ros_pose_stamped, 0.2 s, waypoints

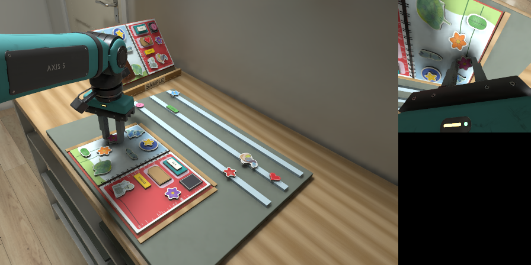R 648 326 45, 0 0 -100, -43 90 0, 33. Camera 345 -199 492, 64 50 -59, 66 -74 9
pose: {position: {x: 0.6480, y: 0.3258, z: 0.0449}, orientation: {x: 0.220, y: -0.975, z: -0.001, w: 0.001}}
gripper: {position: 0.0327}

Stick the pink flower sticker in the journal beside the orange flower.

pose: {position: {x: 0.6480, y: 0.3257, z: 0.0426}, orientation: {x: 0.222, y: -0.975, z: 0.001, w: 0.000}}
gripper: {position: 0.0412}
